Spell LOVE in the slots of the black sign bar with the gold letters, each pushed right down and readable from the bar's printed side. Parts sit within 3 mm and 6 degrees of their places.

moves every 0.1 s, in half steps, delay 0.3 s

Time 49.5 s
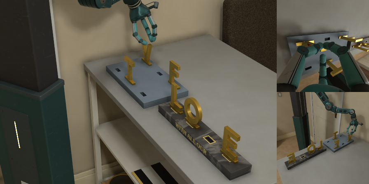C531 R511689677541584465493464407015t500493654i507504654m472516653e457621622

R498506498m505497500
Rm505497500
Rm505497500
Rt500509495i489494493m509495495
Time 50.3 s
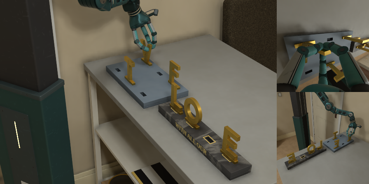C531 R510695675541584465493465407007t500494653i507504653m481511653e458621622

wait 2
R500484500
R500470500
R500464500
R500466500
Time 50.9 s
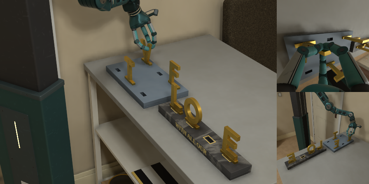C531 R510695675541584465493465407004t500495652i505503652m483510651e458621622

R500480500
R500494500
hold
hold
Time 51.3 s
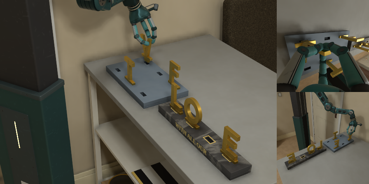C531 R510689675541584465493465407004t500495652i505503652m483510651e457623620

R503478486498500500500
R504458466494498500500
R511456433490498501500
R517466403488498501500
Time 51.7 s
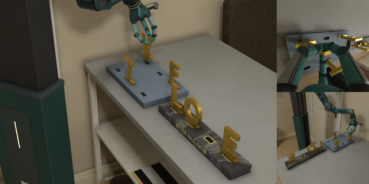C531 R510688675541584465493464407004t500495652i505503652m483510651e457623620

R524476385486498503500
R530484382484498503500
R540490383482498503500
R546494383484498505500
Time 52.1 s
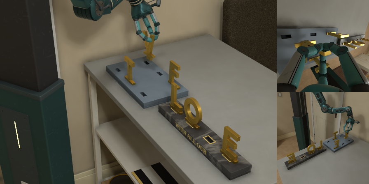C531 R513679659542582460495459409004t500495652i505503652m483510651e455628611

R552496387486498505500
R558496390488498505500
R562498390487500507500
R564500390487500509500
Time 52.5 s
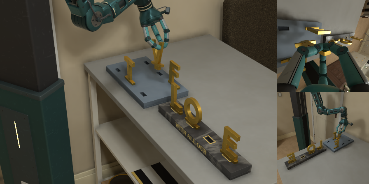C531 R522677635540578453499449414004t500495652i505503652m483510651e455633599

R564504392489500511500
R564508394491502511500
R566510394493502512500
R566510394495502510500
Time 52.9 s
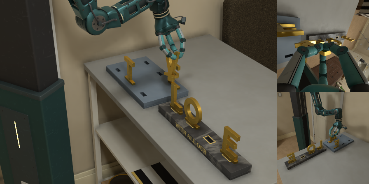C531 R535677611536576446502442419004t500495652i505503652m483510651e459633593

R564510392497502508500
R562512392497504508500
R560512390500504504500
R560512390502502502500
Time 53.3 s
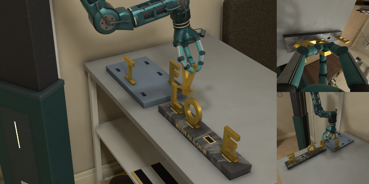C531 R549679589529577443506439421004t500495652i505503652m483510651e469630589

R554512390506502498500
R546508385510502497500
R529504380517504491500
R511498380521506485500
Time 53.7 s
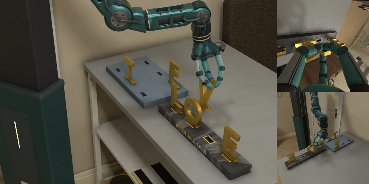C531 R562682565525578442506439421004t500495652i505503652m483510651e482624581

R477498394529508480500
R450500418534508476500
R451516452523506482500
R469528480513502489500
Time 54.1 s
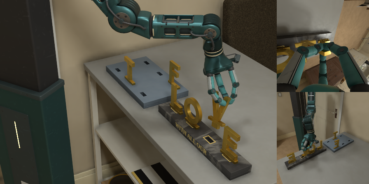C531 R568683541529583452499450413004t500495652i505503652m483510651e487620568

R488524497
hold
hold
hold
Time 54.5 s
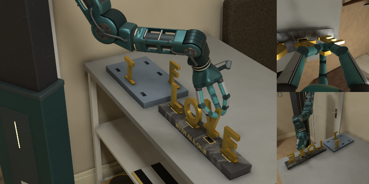C531 R559687532537586465491465407004t500495652i505503652m483510651e476626560

hold
hold
R500498500
R500498500
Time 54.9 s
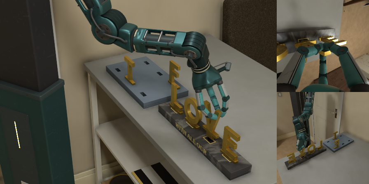C531 R560687532537586465492465407004t500495652i505503652m483510651e475626560

hold
hold
R498506500502502500500
R498510500502502502500
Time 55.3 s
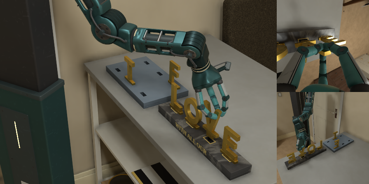C531 R560687532537586465492465407004t500495652i505503652m483510651e475626560

R498512500
R500514500
R500516500
R500516500
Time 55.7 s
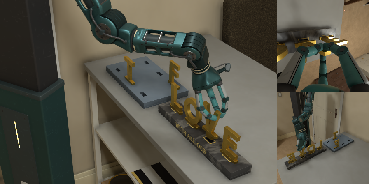C531 R559688532536586465491466406004t500495652i505503652m483510651e476626560

R498516500
R498518502
R500518500
R500518500
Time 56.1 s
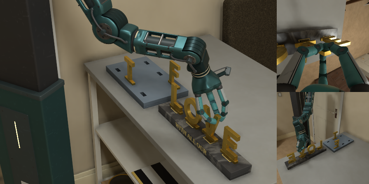C531 R559692532536586465491466406004t500495652i505503652m483510651e476626560

R500510500
Ri462478460m536479470
hold
hold
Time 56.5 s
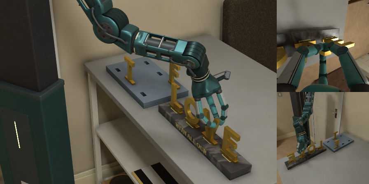C531 R560695532536586465491466407004t500495652i505503652m483510651e477625560

Rt500497500i495497497m503498496
Ri502501500m491505498
hold
Rm491505498
Rm486508501
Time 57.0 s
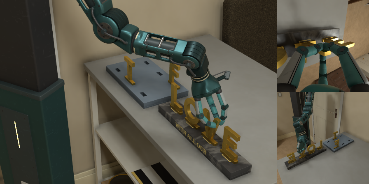C531 R559695532536586465491465407007t500493652i506503653m482510650e477625560

Rm490506503
Rm494503503
Rm499500502
hold
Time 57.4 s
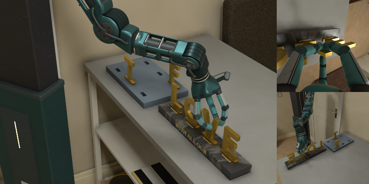C531 R559696532536586465491466406019t500492652i508505653m469518649e477625560

hold
Rm501500501
hold
R502500500
R502502500
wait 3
